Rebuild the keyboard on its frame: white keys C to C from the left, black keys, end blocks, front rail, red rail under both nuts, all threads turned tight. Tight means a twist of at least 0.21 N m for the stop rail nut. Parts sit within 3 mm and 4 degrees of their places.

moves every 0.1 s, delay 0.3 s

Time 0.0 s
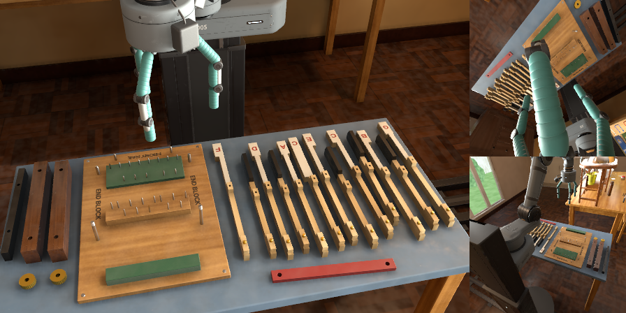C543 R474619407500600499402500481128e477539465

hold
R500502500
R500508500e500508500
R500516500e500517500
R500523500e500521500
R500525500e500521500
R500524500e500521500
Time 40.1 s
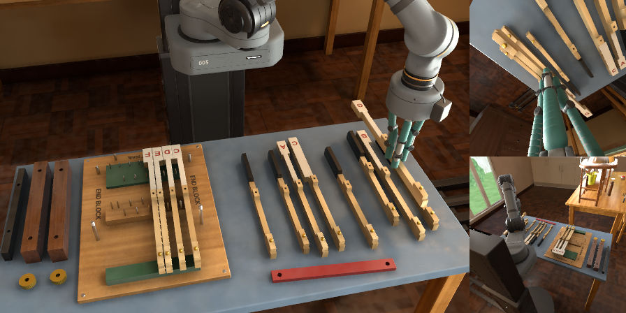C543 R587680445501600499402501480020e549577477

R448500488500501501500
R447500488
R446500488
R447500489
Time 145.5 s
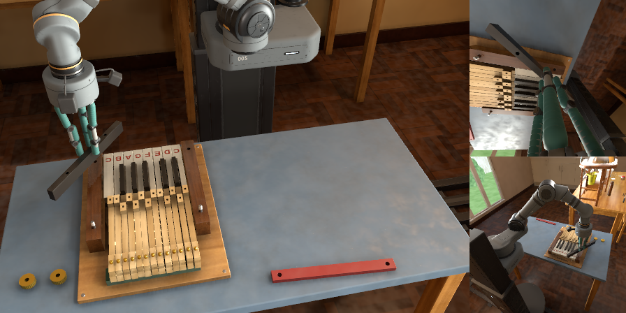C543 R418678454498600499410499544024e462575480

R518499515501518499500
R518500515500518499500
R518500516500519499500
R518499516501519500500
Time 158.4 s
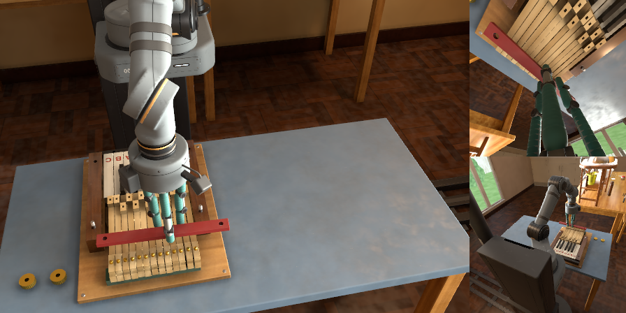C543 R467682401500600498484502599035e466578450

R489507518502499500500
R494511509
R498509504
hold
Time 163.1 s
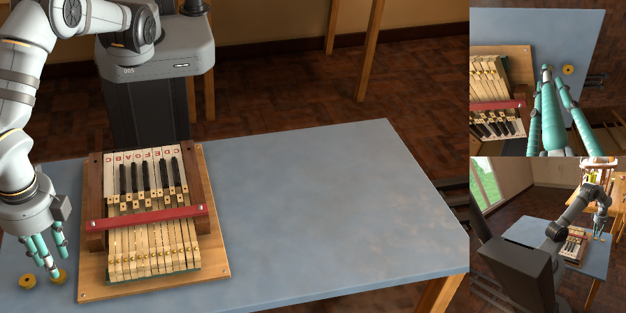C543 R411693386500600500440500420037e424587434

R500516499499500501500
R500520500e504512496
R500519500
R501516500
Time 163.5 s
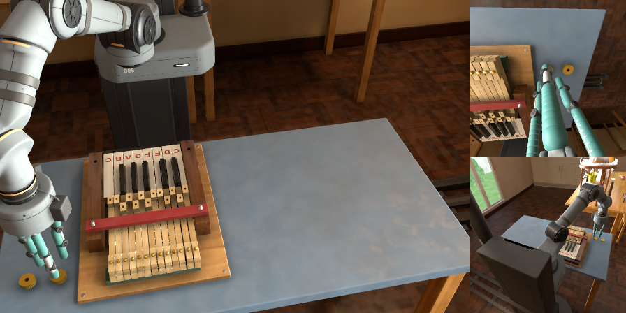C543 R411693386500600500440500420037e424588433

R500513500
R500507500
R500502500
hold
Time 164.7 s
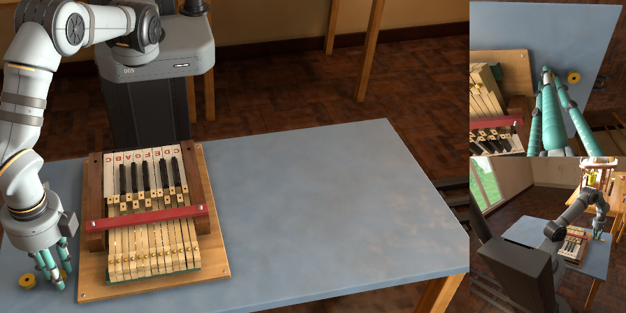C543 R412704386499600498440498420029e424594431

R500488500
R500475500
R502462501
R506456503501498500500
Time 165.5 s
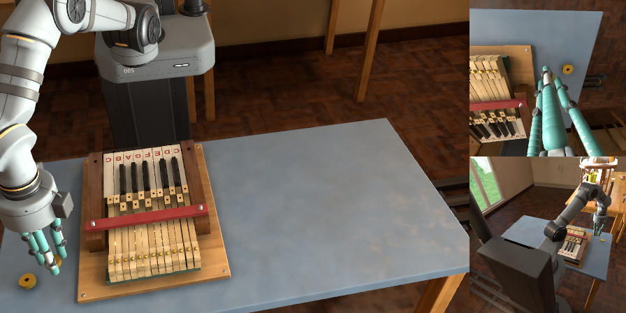C543 R412690387499600498441498419028e426584436

R541500519501483500500
R540500518501483500500
R539499518501483500500
R537499518501483500500
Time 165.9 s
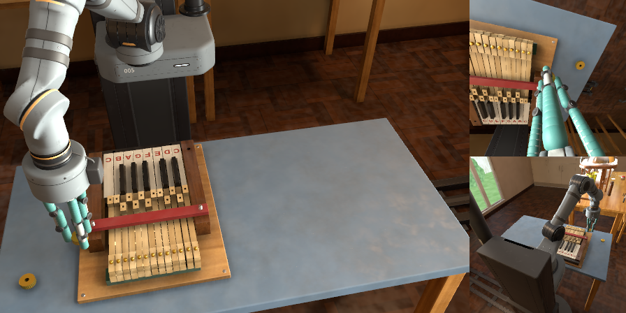C543 R428682394499600498461497408028e437575443

R537500518501483499500
R537500518501483499500
R538500518501483500500
R539500518501483500500
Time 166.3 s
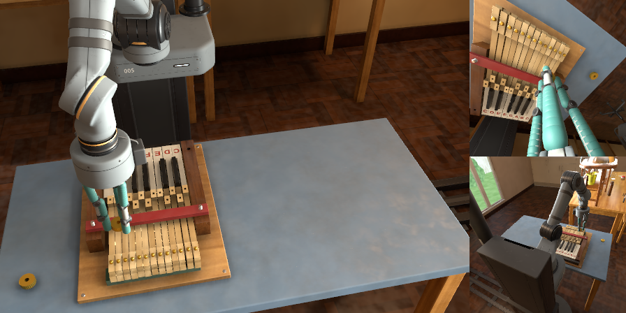C543 R445681402499600498486498401028e447570448

R541500519501483500500
R541500520501484499500
R538500519500486499500
R532502515500489500500
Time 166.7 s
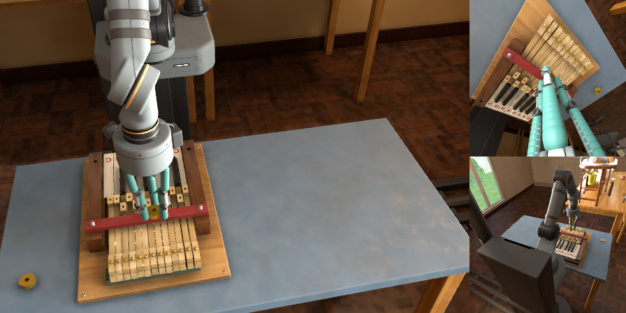C543 R460682409499600499509499400028e457568453

R521507510501493500500
R511511505501497499500
R504508502500499499500
hold
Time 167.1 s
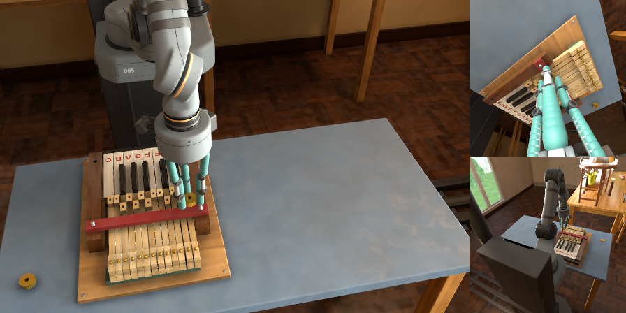C543 R478682418500600499533499406028e467566458

hold
hold
hold
R501500501
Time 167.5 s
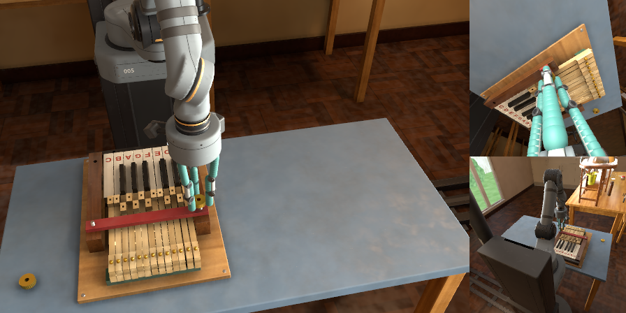C543 R481685420500600499536499407028e469568457

R502501502499500500500
R501503501
R500504500
R500505500
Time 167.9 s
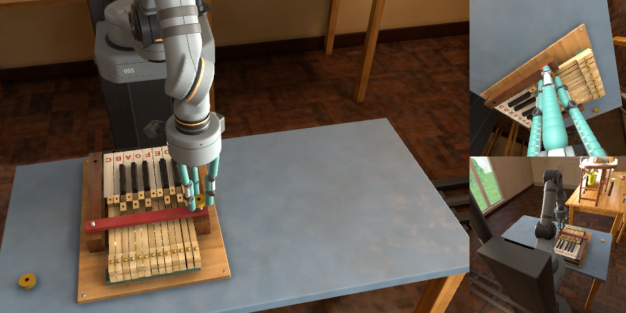C543 R481685420500600500536499407028e469568457

R500505500
R500503501
hold
hold
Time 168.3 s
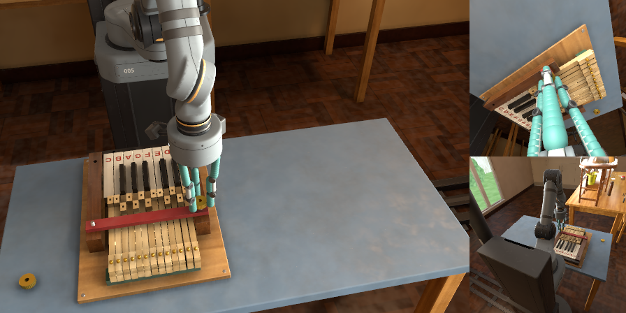C543 R482687420500600499536499407028e470568456

R500502500500512500500
R500502500500526500500
R500502500500540500500
R500502500500550500500e507503504
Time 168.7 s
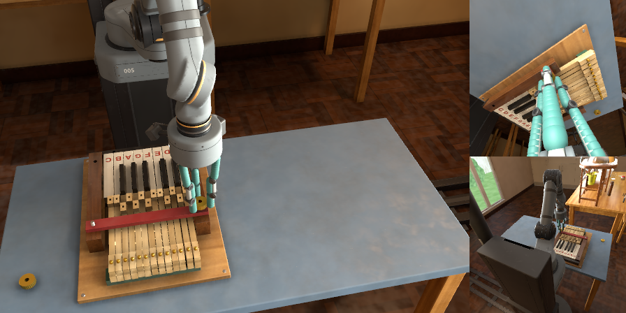C543 R482687420500600498534498406028e470568456

R500502500500554500500
R500502500500554500500
R500502500500554499500
R500502500500555499500
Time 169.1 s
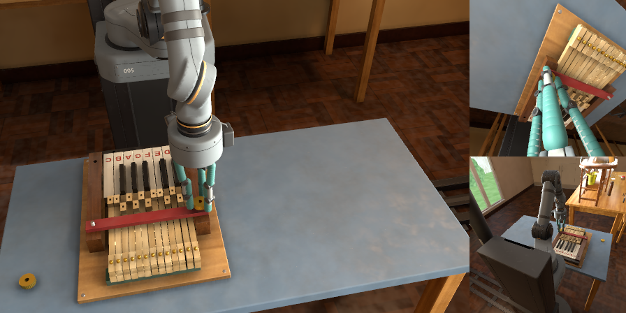C543 R482687420500600499481499402028e472569457

R500502500500555499500
R500502500500555500500
R500502500500555500500
R500502500500555499500
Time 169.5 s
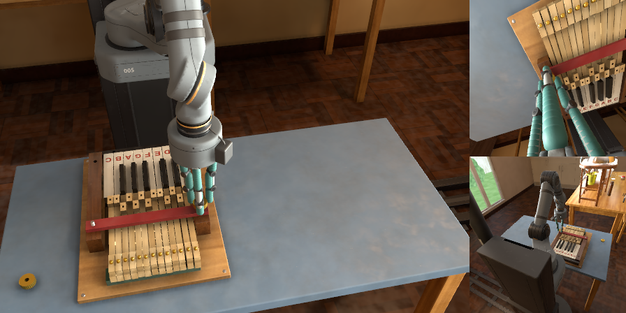C543 R482687420500600499410499456028e473570459

R500502500500555499500
R500502500500555500500
R501502500500556500500
R501502500499555499500
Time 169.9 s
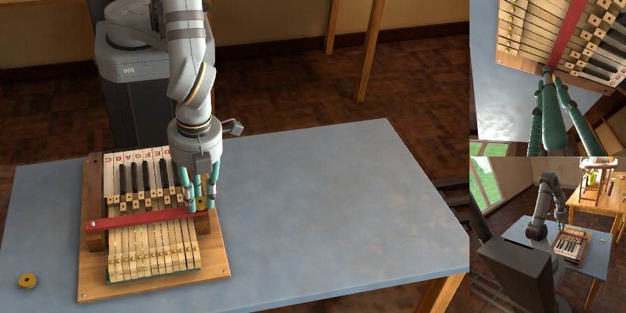C543 R482687420500600499403500526028e474571460

R501502500499554500500
R501502500500555500500
R501502500500555499500e503506506
R501502500500555499500
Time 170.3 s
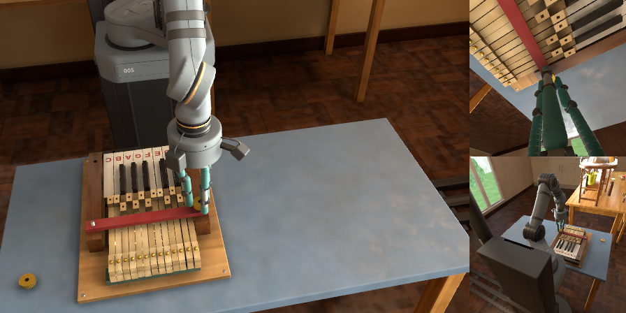C543 R482687420500600499463501593028e475572461

R501502500500554500500
R501502500500552500500
R501502500499544500500
R501502500500534500510
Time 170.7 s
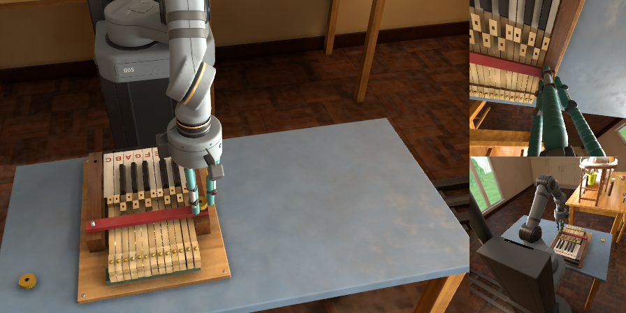C543 R481687420500600499544501590028e476574463

R501502500500519499500
hold
R500501500500501500500
hold
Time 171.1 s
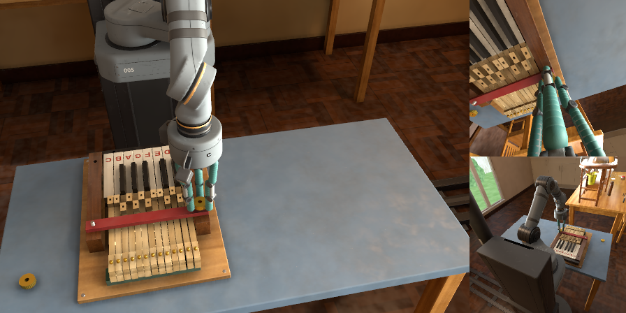C543 R482688420500600499586501551030e477575464

hold
R500500500499488500500
R500500500499474500500
R500499500500460501500
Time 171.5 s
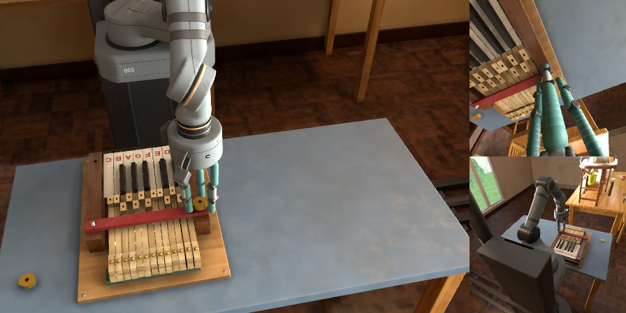C543 R482688420500600499587500549038e477576464

R500500500501451501500
R500500500500447500500
R500500500500447500500
R500500500500447500500
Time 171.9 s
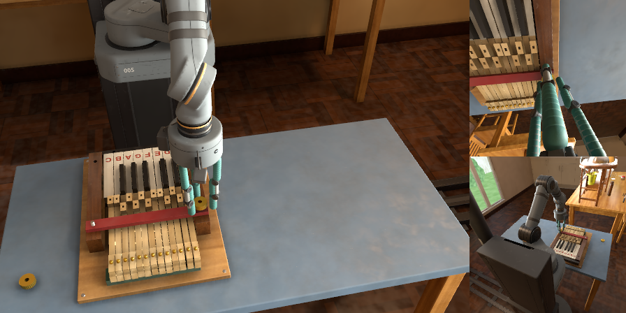C543 R482688420500600498564501577038e477575464

R500500500500447500500
R499500500500446500500
R500500500500446500500
R500500500500447500500
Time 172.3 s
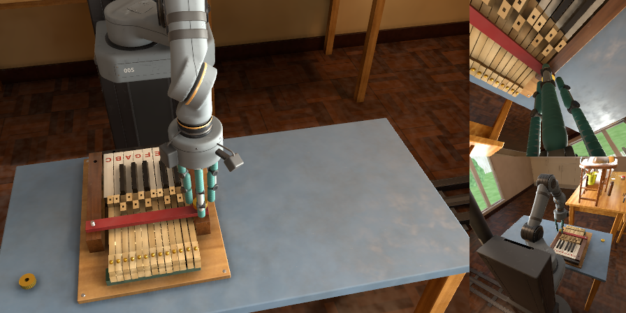C543 R482688420500600498479502598038e476573462

R500500500501447500500
R500500500501447500500
R500500500500446500500
R500500500500446500500
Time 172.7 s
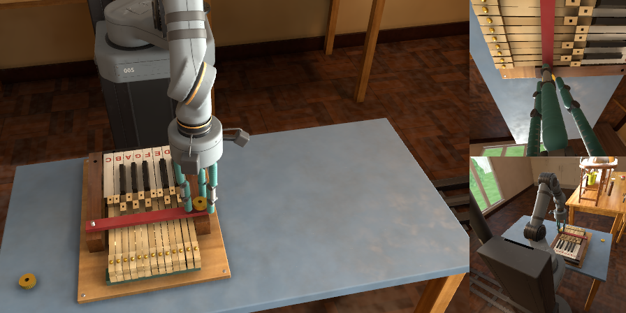C543 R482688420500600498414501551038e475572461

R500500500500446501500
R499500500500447501500
R500500500500447500500
R500500500501447500500e497500498
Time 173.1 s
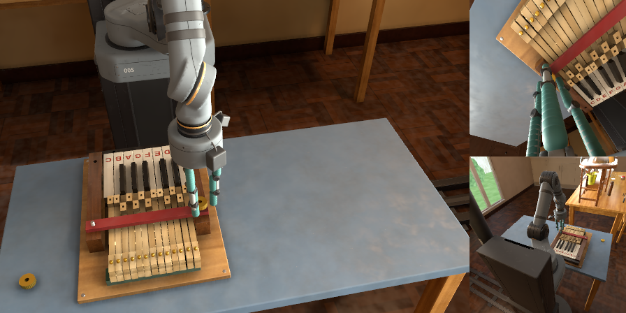C543 R482688420500600498404499472038e474570459

R500500500501447500500
R500500500500447500500
R499500500500446500500
R499500500501446500500
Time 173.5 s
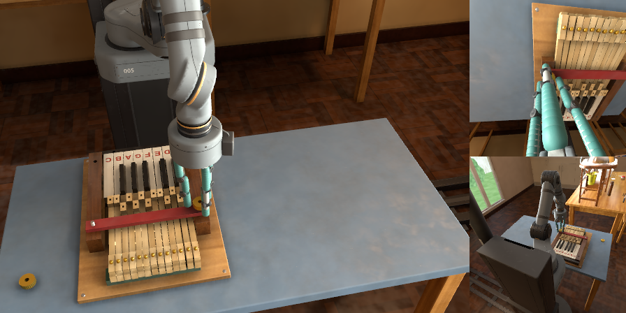C543 R482688420500600499454499411038e472570458

R500500499500447500500
R501500500500447500500
R500500501500448501500
R500500500500456501500
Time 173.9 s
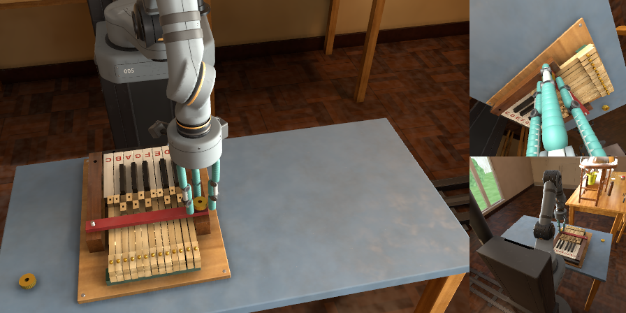C543 R482688420500600499534499406038e470569456

R500500499500468500500
R500500500500482500500
hold
hold
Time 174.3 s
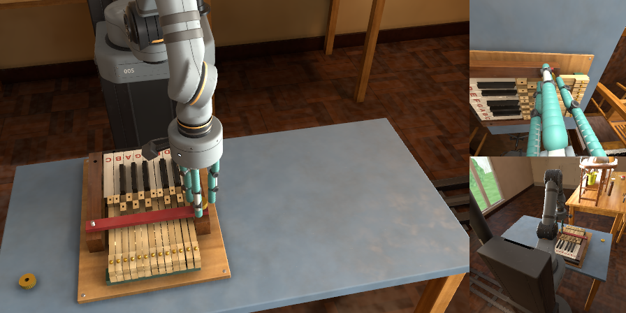C543 R482688420499600498587500450038e469569455

R500500500500501500480
hold
hold
hold
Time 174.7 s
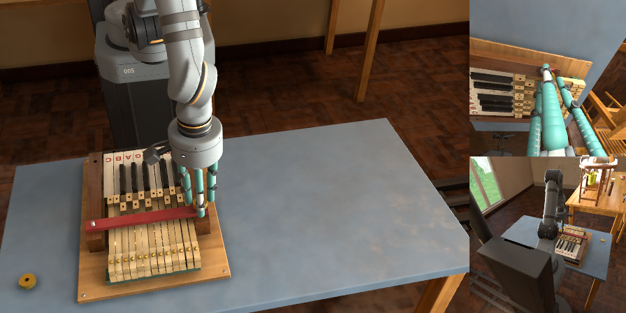C543 R482688420500600498591500459038e468568455

hold
hold
hold
R500500500
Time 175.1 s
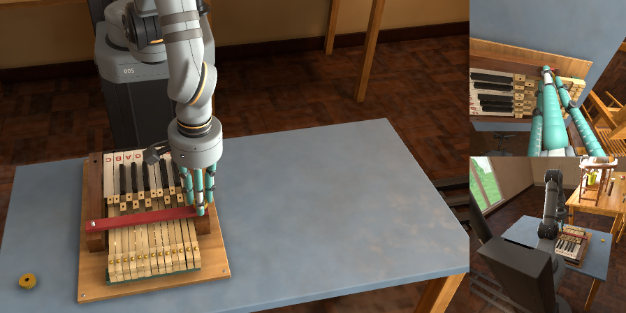C543 R482688420500600498591500459029e468568455

hold
hold
R500500500500512499500
R500500500500526499500
R500500500500540500500
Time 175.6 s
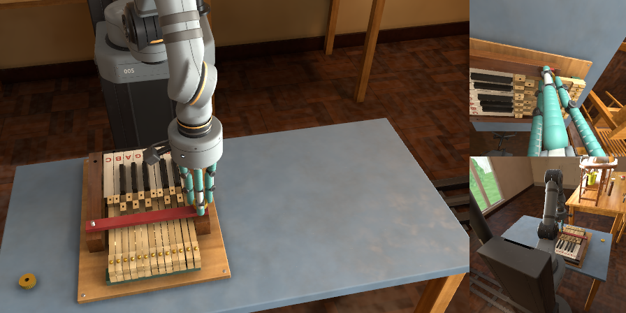C543 R482688420500600498591500459028e469568455

R500500500500549500500
R500500500500552499500e507502503
R500500500500554499500
R500500500500554499500
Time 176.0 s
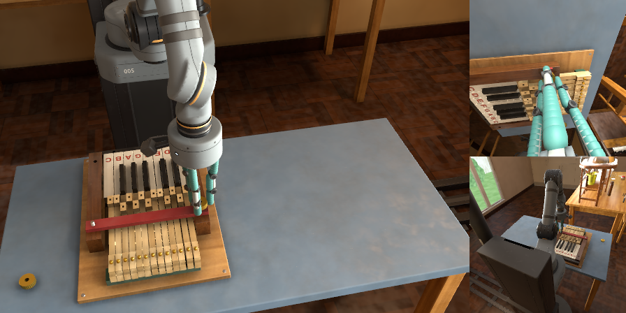C543 R482688420500600498577499436028e469569456

R500500500500553499500
R500500500500554499500
R500500500500553499500
R500500500500553500500
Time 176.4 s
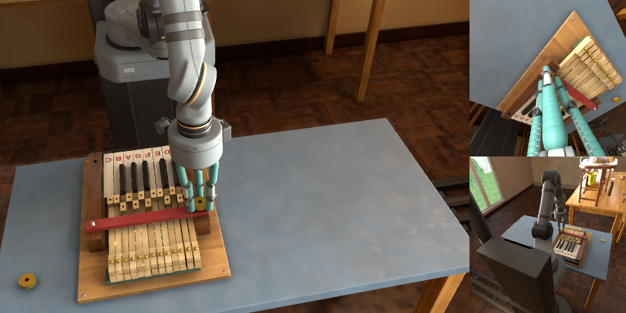C543 R482688420500600498498498400028e472569457

R500500500500554500500
R500500500499554499500
R500500500499554499500
R501500500500553499500
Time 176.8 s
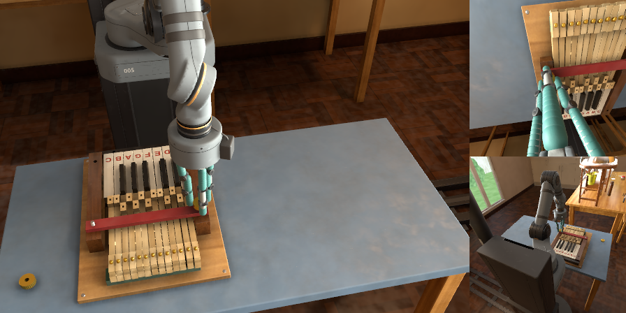C543 R482688420499600499426499433028e473570458

R501500500500553500500
R501501500499553500500
R501501500499554499500
R501501500499554499500
